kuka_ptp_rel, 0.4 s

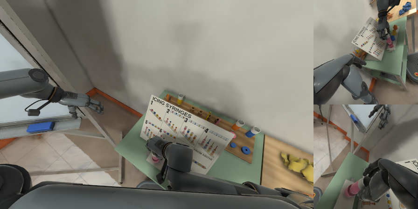R joints 7 41 -73 138 -5 -69 36, 289 19 139, 1 -1 -100, 68 73 0, 45, tips 17 16 124, 26 78 125, 6 77 125, -13 41 66. L joints 61 112 -79 122 137 -46 -70, 419 349 253, 0 0 -100, -34 94 0, 96, tips 17 12 122, 29 -106 123, 6 -107 125, -13 -40 66. Torso joints 776. Base. Camera 125 4 724, 62 3 -79, 5 -100 0

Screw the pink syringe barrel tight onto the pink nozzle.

R: PTP_REL {A1 27.16, A2 10.03, A3 -3.44, A4 -1.36, A5 51.90, A6 14.60, A7 -45.37}
R: GRIP(44.3)
L: PTP_REL {A1 -0.02, A2 0.04, A3 -0.05, A4 -0.08, A5 0.15, A6 -0.03, A7 -0.22}
